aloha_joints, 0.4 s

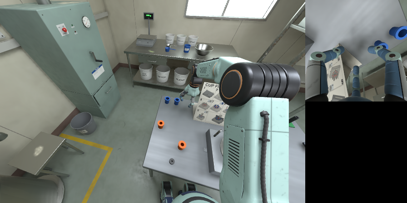R joints 0 34 79 -1 58 -8, 563 -7 147, -1 -1 -100, 99 13 -1, 67, tips 0 -41 147, 36 21 146, -36 21 147. Torso joints 260. Base. Camera 52 216 706, 66 5 -75, 7 -100 0
[0.008, 0.599, 1.386, -0.009, 1.017, -0.131, 0.47, 0.000, -0.041, 0.147, 0.036, 0.021, 0.146, -0.036, 0.021, 0.147, 0.260, 0.000, 0.000, 0.000]

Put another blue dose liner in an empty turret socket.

[-0.057, 0.864, 0.981, -0.013, 1.149, -0.016, 0.47, 0.000, -0.041, 0.147, 0.037, 0.021, 0.146, -0.036, 0.021, 0.147, 0.260, 0.000, 0.000, 0.000]
